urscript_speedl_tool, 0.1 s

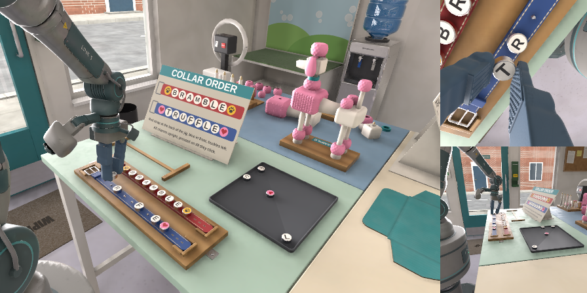R -287 486 665, -6 99 -15, -38 -16 -91, 22. Base. Camera 1370, 2 50 87, 100 -4 0

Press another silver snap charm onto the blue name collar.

speedl(in_tool([-0.018, -0.007, 0.057, 0.01, 0.10, -0.38]), a=5)
rq_move(220)
set_base([0.000, 0.000, 0.00])
